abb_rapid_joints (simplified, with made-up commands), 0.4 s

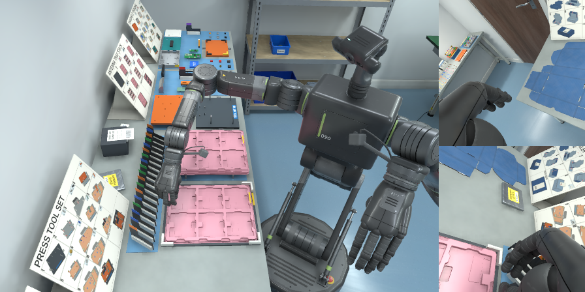R joints 103 73 -110 92 92 -43 4, 521 -406 135, -1 2 -100, 96 27 -1, 11, tips 15 33 124, 24 59 125, 6 60 125, -10 40 66, -21 39 60. L joints 109 18 -52 57 56 -104 28, 607 165 487, 0 0 -100, -100 0 0, 96, tips 15 12 123, 21 -106 124, 4 -106 125, -13 -107 122, -28 -104 102. Torso joints 291. Base. Camera 1109 106 1095, -64 -37 -67, -53 85 4
T_ROB_R: MoveAbsJ [103.1,72.6,-110.2,92.4,91.5,-43.2,4.3], v10, fine, tool0;
T_ROB_R: g_MoveTo 11.4;
T_ROB_R: Set_thumb [15.3,33.2,124.0];
T_ROB_R: Set_index [23.6,59.0,124.9];
T_ROB_R: Set_middle [5.9,60.2,124.8];
T_ROB_R: Set_ring [-10.0,40.1,66.1];
T_ROB_R: Set_little [-21.4,39.3,59.5];
T_ROB_L: MoveAbsJ [109.4,17.7,-52.0,56.5,55.9,-103.6,28.2], v10, fine, tool0;
T_ROB_L: g_MoveTo 96.0;
T_ROB_L: Set_thumb [15.1,12.0,123.1];
T_ROB_L: Set_index [21.1,-105.7,124.2];
T_ROB_L: Set_middle [4.0,-106.2,125.3];
T_ROB_L: Set_ring [-12.5,-106.9,121.5];
T_ROB_L: Set_little [-28.1,-104.4,102.2];
Set_torso [291.4];
Set_base [0.0,0.0,0.0];

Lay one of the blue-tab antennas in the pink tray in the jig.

T_ROB_R: MoveAbsJ [100.9,67.2,-108.6,80.3,94.3,-43.3,2.5], v150, fine, tool0;
T_ROB_R: g_MoveTo 11.6;
T_ROB_R: Set_thumb [15.3,33.0,124.8];
T_ROB_R: Set_index [23.5,60.7,125.8];
T_ROB_R: Set_middle [5.9,60.6,125.6];
T_ROB_R: Set_ring [-10.0,40.1,66.8];
T_ROB_R: Set_little [-20.4,39.3,59.5];
